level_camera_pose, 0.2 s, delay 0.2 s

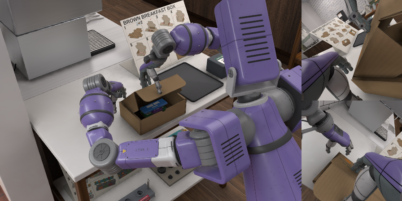R -8 744 1062, 16 97 -19, -61 25 75, 81, tips 15 -1 125, 21 95 125, 4 95 125, -13 95 122. L -148 845 1102, 8 99 15, -33 16 -93, 74, tips 15 -2 125, 21 -91 125, 4 -91 126, -13 -91 121. Base. Camera 1783, -1 60 80, 100 2 0
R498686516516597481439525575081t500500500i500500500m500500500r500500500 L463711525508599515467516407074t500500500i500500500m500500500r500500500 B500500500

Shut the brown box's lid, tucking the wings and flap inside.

R498690516497600505437494577059t500513501i500490500m500494500r500491500 L467715525503600508471509405074m501500500
